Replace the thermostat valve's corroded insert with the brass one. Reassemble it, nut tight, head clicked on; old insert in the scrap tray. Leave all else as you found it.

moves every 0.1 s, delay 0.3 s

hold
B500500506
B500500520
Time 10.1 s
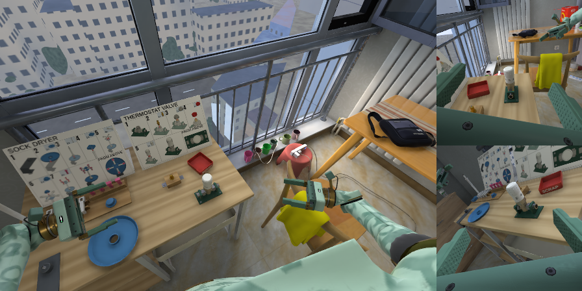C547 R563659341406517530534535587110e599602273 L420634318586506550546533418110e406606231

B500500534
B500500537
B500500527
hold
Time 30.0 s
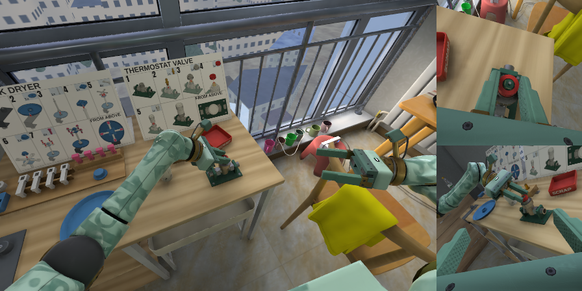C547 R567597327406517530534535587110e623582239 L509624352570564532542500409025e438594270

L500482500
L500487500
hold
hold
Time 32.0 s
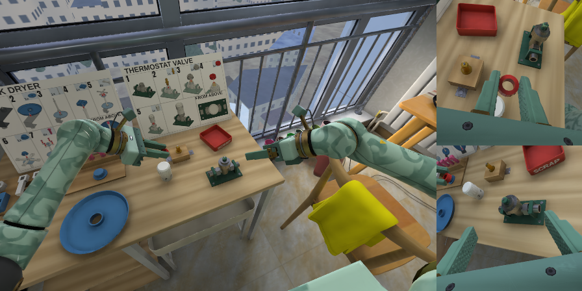C547 R527607344435568534571538560089e618576284 L456612348570564532542500409025e405589260

R481509507488508485500
R482509505489508485500 L500500499
R483509505488508485500e462486536
R484510504488508485500e464477535
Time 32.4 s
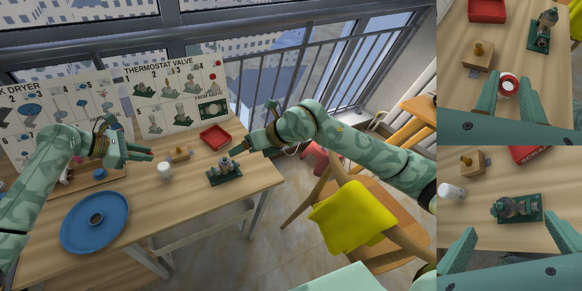C547 R518611348455585528584530545089e603579300 L449615348570564532542500409025e404589259

R486511504488508485500e464474533
R488513503489508485500e463476528
R490514503489508485500e464478523
R494514502491507487500e469483516
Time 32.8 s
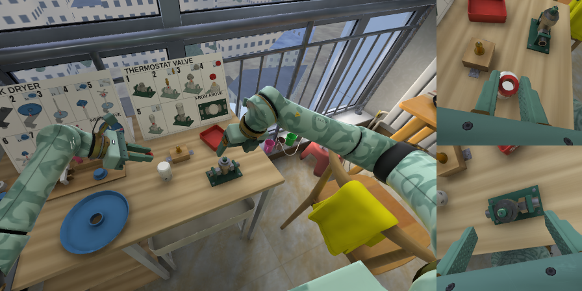C547 R511616350477596516594518530089e587572314 L448615348570564532542500409025e404589259

R498516500493505491500e477490510
R500519499496503495500
R500520499
R500514499
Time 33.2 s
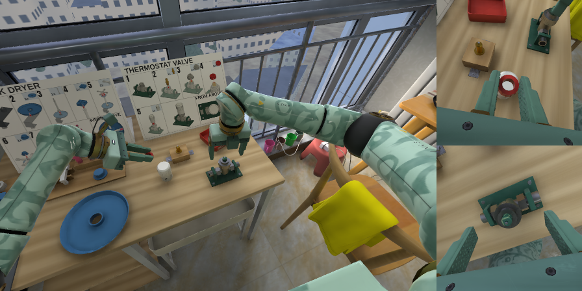C547 R508622351498600502598502519089e575565322 L449615348570564532542500409025e404589258

hold
hold
hold
hold
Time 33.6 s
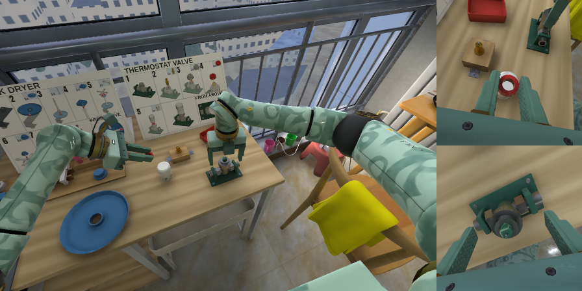C547 R508629351500600500599500517089e573567321 L449615348570564532542500409025e404589258

hold
R500503499500500500482
R499507499500500500467
R498509500
R498508500
R498505499
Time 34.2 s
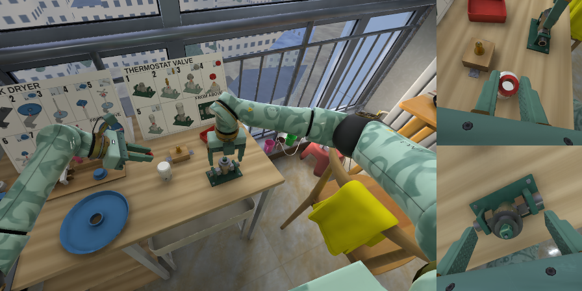C547 R508630351500600500599500517071e573567321 L449615348570564532542500409025e404589259

R499501499
hold
R501499500500500500460
R500499500500500500460
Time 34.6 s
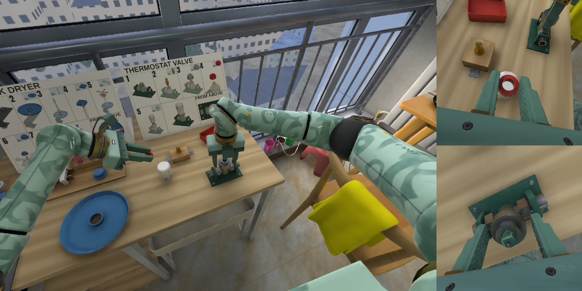C547 R507633351500600500599500517056e572569321 L449615348570564532542500409025e404589258

R500499500500500500460
R500499500500500500490
R500499500500498500490
R500499500500487500490
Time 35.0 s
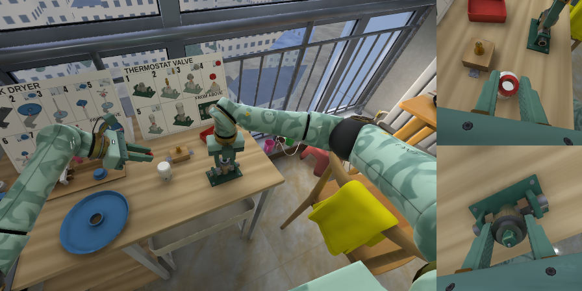C547 R507633351500600500599500517040e572569321 L449615348570564532542500409025e404589259

R500499500500474500500
R500499500500461500500
R500499500500451499500
R500499500500447499500
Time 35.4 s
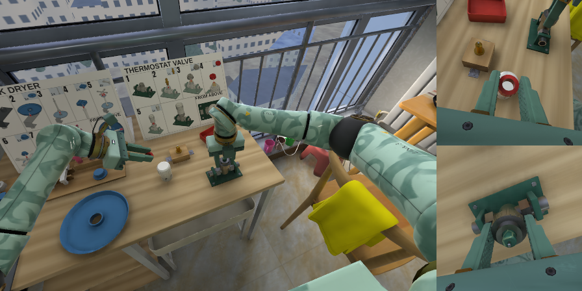C547 R507633351500600500594500534040e572567321 L449615348570564532542500409025e403589259

R500499500500446499500
R500499500500446499500
R500499500500446499500
R500499500500446499500
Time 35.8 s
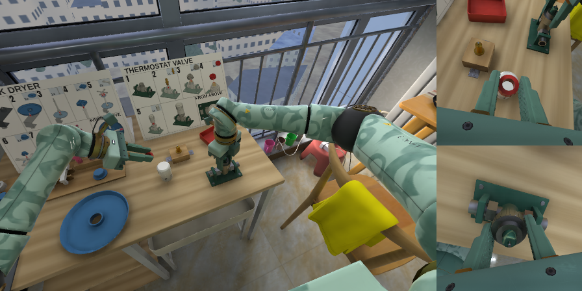C547 R507633351500600500547500588040e572562323 L449615348570564532542500409025e403589259

R500499500500446499500
R500499500500445499500
R500499500500446499500e500493501
R500499500500447499500
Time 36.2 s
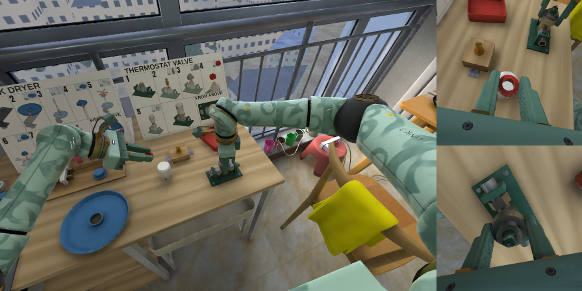C547 R507633351500600500471500596040e571557325 L449615348570564532542500409025e404589259

R500499500500446499500
R500499500500446499500
R500499500500447499500
R501499500500452498500
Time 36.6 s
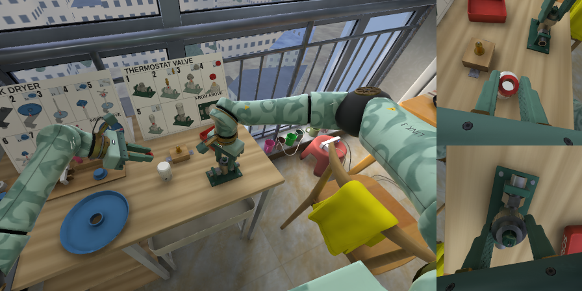C547 R507633351499600500413499548040e571554325 L448615348570564532542500409025e404589259

R501499500500461498500
R501499500500477498500
R501499500500491499500
hold
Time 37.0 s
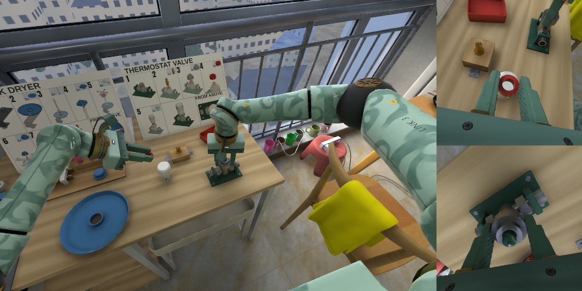C547 R507633351499600500401499483040e570551326 L449615348570564532542500409025e404589259

R501499500501500499500
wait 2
R501499500501500499514
hold
R500500499
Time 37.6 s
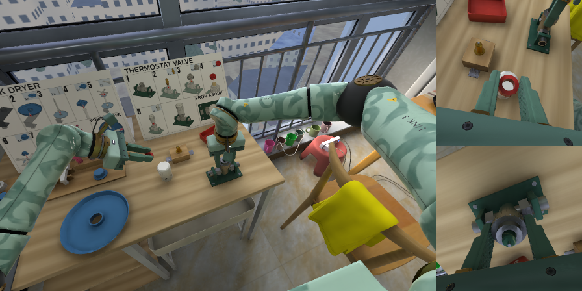C547 R507633351499600499403499475040e570550326 L449615348570564532542500409025e404589258

hold
R500500499500504500500
R500499500500523500500
R500499500500544500500
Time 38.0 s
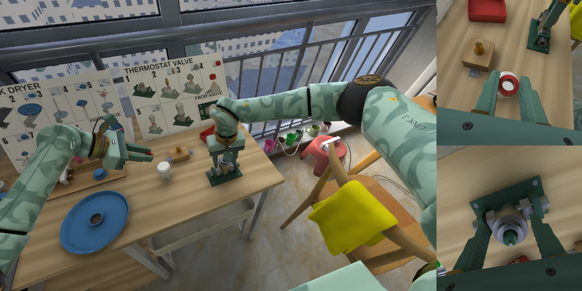C547 R507633351500600500403500475054e569550326 L449615348570564532542500409025e404589259

R500500499500555501500
R500500499500558501500
R500500499500559501500
R500499500501559500500e503513497
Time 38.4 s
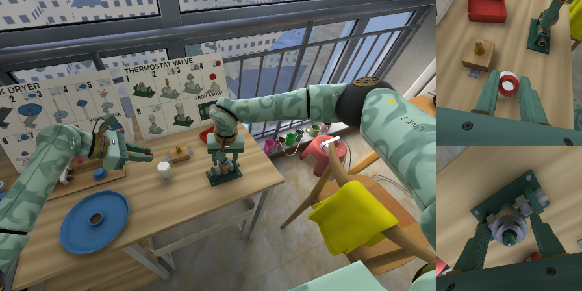C547 R507632351500600500401500517054e570552326 L449615348570564532542500409025e404589259

R500499499501558500500
R500500499500558501500
R500500500500558501500
R501500500501557500500
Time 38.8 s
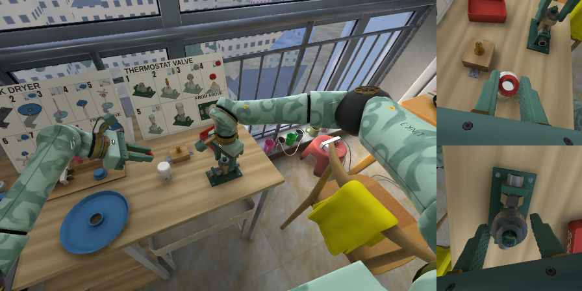C547 R507632351500600500446500584054e571557325 L449615348570564532542500409025e404589258

R500499499501558500500
R499499499500558501500
R500500499500558501500
R500500499500557500500
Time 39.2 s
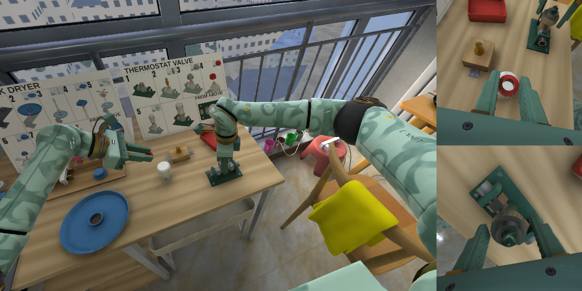C547 R507632351500600500526500596054e572561323 L449615348570564532542500409025e403589258

R500500499501557500500e499515494
R500500500501558500500
R500500499501559501500e500508496
R500500500500558501500e500501500
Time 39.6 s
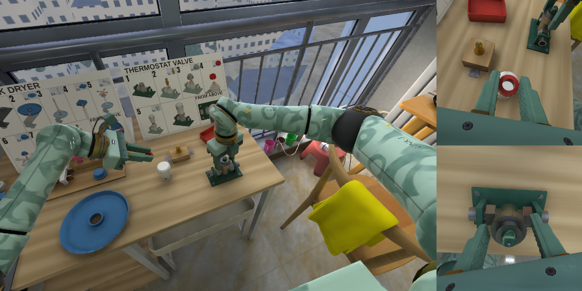C547 R507632351500600500589500546054e572566321 L449615348570564532542500409025e404589258

R501499500500558500500e500499500
R500499500500558500500e500500500
R500499499500558500500e500500500
R500500499500557500500e500501500
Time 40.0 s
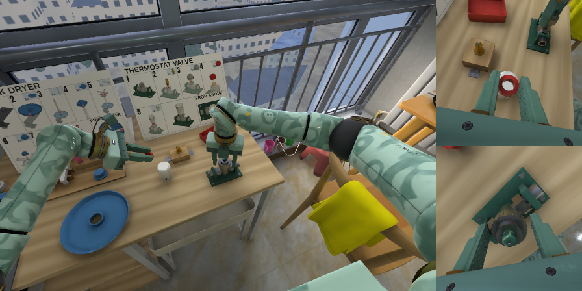C547 R507633351500600500593500464054e572569321 L449615348570564532542500409025e404589259

R500499500500558500500e500500500
R500500499501558501500e501500500
R500500499501558501500
R501500499500556501500
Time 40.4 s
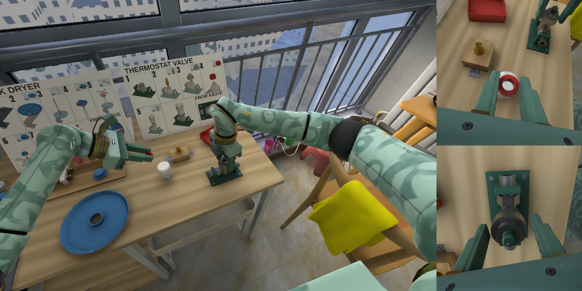C547 R507632351500600500536499407054e571569321 L449615348570564532542500409025e404589258

R500499500500546500500
R500499500500534500460
R500499499500519500460
R500500499500504500460
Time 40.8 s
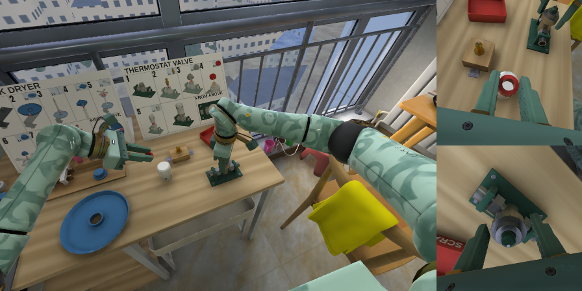C547 R507632351500600500458500409054e571572319 L449615348570564532542500409025e404589259

R500500499500487500490
R500500499500471500490
R500500499500457500490
R500500499500447499500
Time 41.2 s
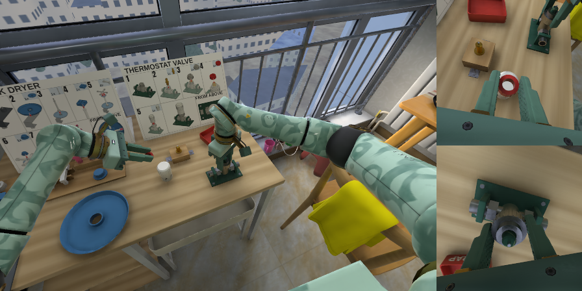C547 R507632351500600500440500420041e571572319 L449615348570564532542500409025e404589259

R500500499500443499500
R500500500500442499500
R500500500500442499500
R500500500500443499500
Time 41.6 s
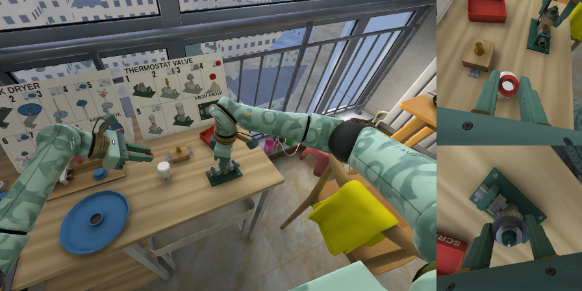C547 R507632351500600500500500400041e572568321 L448615348570564532542500409025e403589259

R501500500500442499500
R501500500500442499500
R501500500500442499500
R500500500500443499500
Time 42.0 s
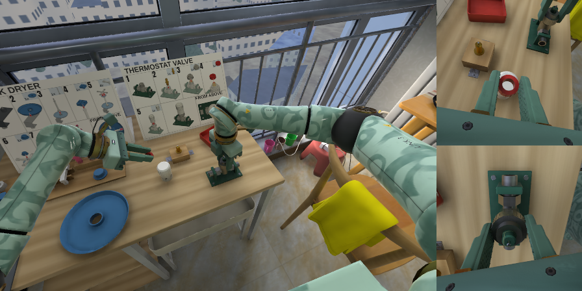C547 R507632351500600500574500432041e572562323 L449615348570564532542500409025e403589259

R500500500500442498500
R501500500500442498500
R501500500500443498500
R501499500500442499500
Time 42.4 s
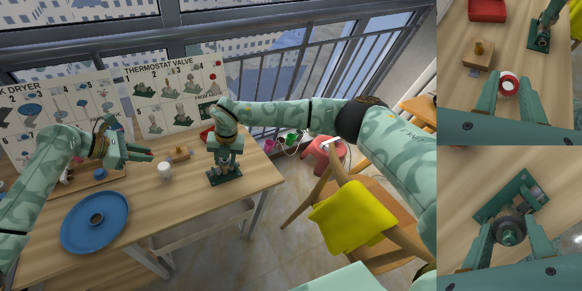C547 R507632351499600500600501510041e571557325 L449615348570564532542500409025e403589259

R501499500501442499500
R501499500501442499500
R501499500501442499500
R501499500501442499500
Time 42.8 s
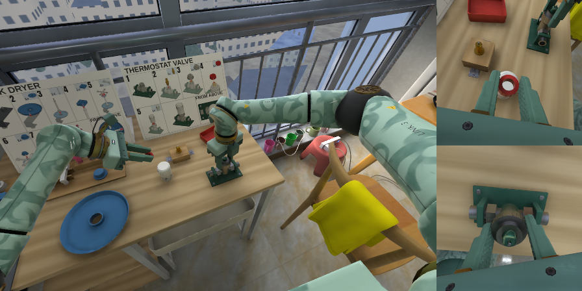C547 R507632351500600499560501580041e570553326 L449615348570564532542500409025e404589259

R501499500501442499500
R501499500501441499500
R501499500501443499500
R501499500500443499500
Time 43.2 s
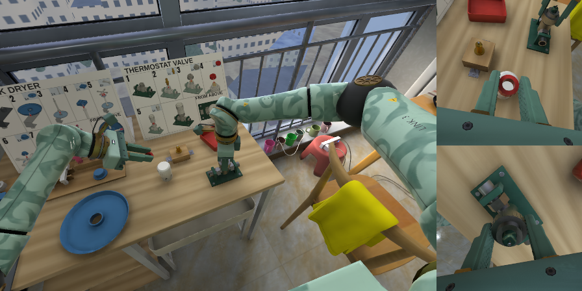C547 R507632351499600500481500598041e569549327 L449615348570564532542500409025e404589259

R501499500500442499500
R501500500500442499500
R501500500500442499500
R501500500500443499500
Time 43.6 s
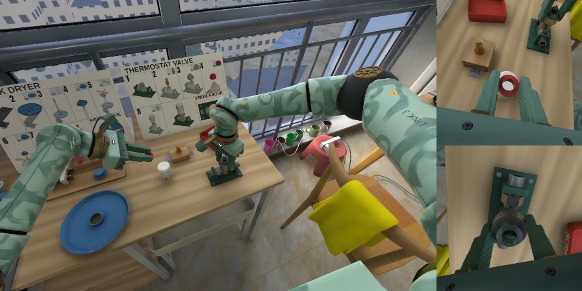C547 R507632351499600500415500553041e568545327 L449615348570564532542500409025e404589259

R501500500501449499500
R501500500501458499500
R501500500500475499500
R501500500500490499500
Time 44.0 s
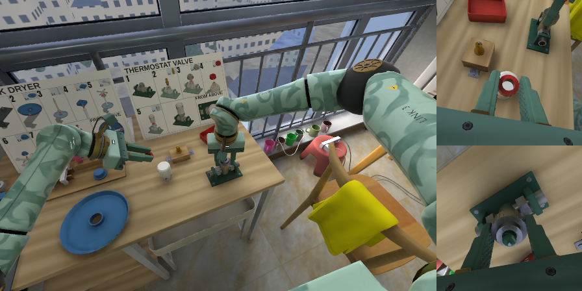C547 R507632351499600499404499474041e567542328 L449615348570564532542500409025e404589259

hold
hold
R501500500501500499513
hold
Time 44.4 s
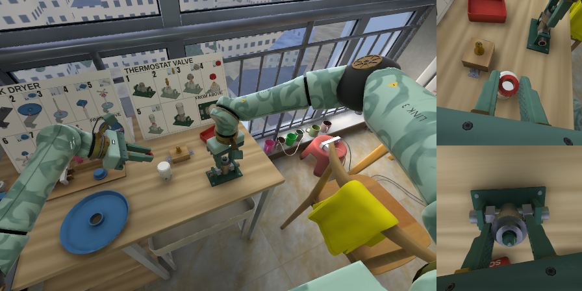C547 R507632351499600499416499445041e566542328 L449615348570564532542500409025e404589259

hold
hold
R499499500500504500500
R500499500500523500500
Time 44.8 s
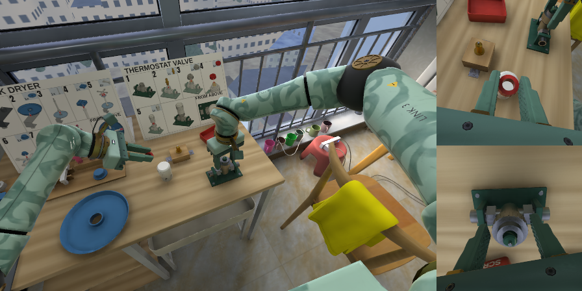C547 R507632351499600500416499445054e566542327 L449615348570564532542500409025e404589258

R500499499500544500500
R500499499500555501500
R500500500500557501500
R500500500500557501500
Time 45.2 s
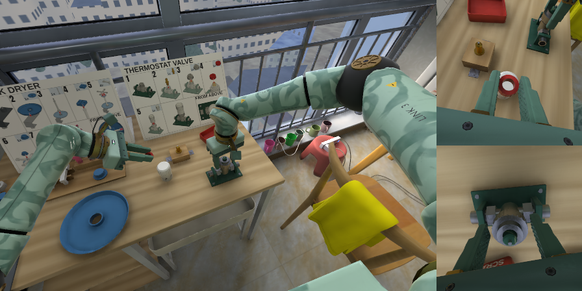C547 R507632351500600500406500465054e566542327 L449615348570564532542500409025e404589258

R500500500501557500500
R500499499501556500500
R500499499500556501500
R501500499500558501500
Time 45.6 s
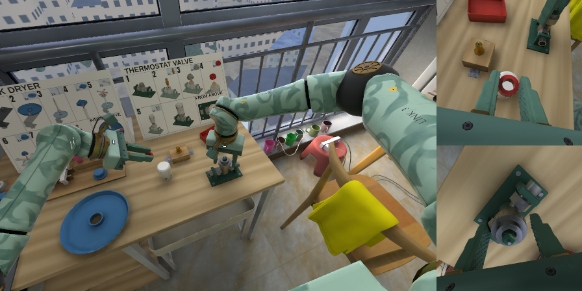C547 R507632351500600500410500544054e568545327 L449615348570564532542500409025e404589258

R500500500500557501500
R500500499501557500500
R500499500501557500500
R500499499501557501500
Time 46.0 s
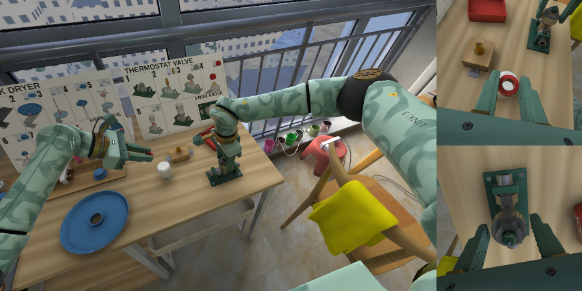C547 R507632351500600500470500596054e569549327 L449615348570564532542500409025e403589258

R501500499500558501500
R500500499500557501500
R500500500500556500500
R500499500500557500500
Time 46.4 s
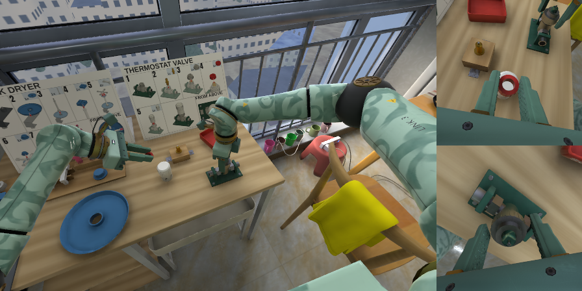C547 R507632351500600500550500587054e570552326 L449615348570564532542500409025e404589259

R500499500501557500500
R500500499501557500500
R500500499501556501500
R500500499500557501500
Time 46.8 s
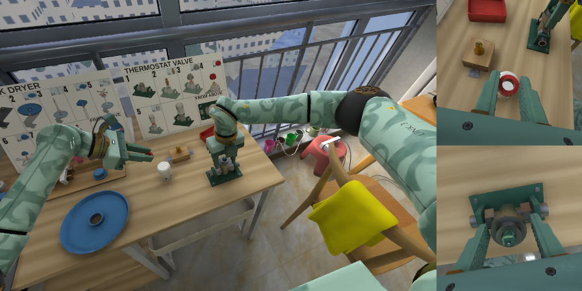C547 R507632351500600500597500523054e571556325 L449615348570564532542500409025e404589258

R500500499500556501500
R500500499500557500500
R500500499500557500500
R500499500500557500500
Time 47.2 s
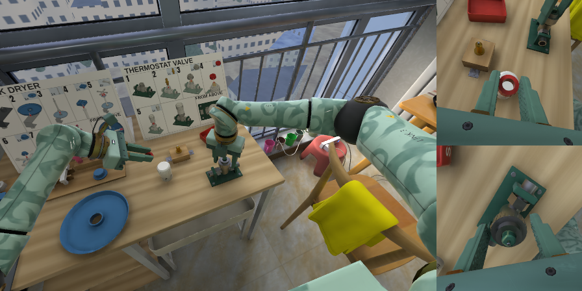C547 R507632351500600500583500445054e572561323 L449615348570564532542500409025e404589259

R500499500501557501500
R500500499501556501500
R500500499500555500500
R499500499500546500500
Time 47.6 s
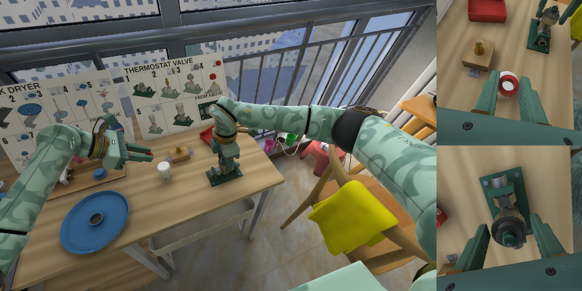C547 R507632351500600500516499401054e572566322 L449615348570564532542500409025e404589259

R499499500500533500460
R500500499500518500460
R501499500500504500460
R500499499500487500490
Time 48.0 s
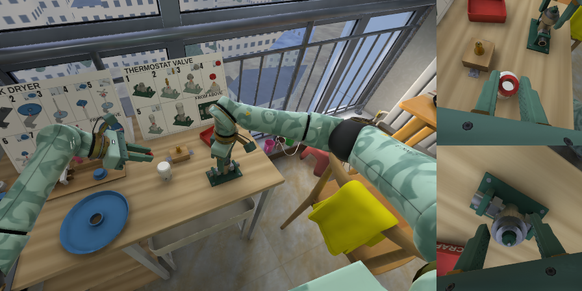C547 R507632351500600500448500415054e571570320 L449615348570564532542500409025e404589258

R500499499500472500490
R500499499500457500490
R501499499500446500500
R501499499500443499500
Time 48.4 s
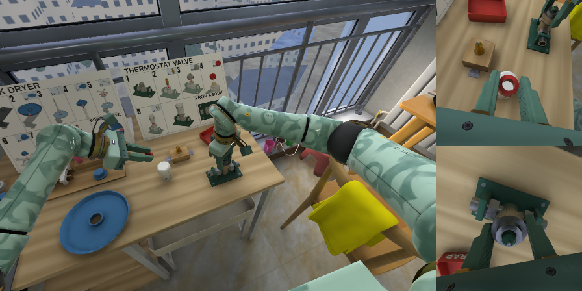C547 R507632351500600500450500414041e572570320 L449615348570564532542500409025e404589258

R501499499500443499500
R501499500500442499500
R501499500500442499500
R501499500500442499500
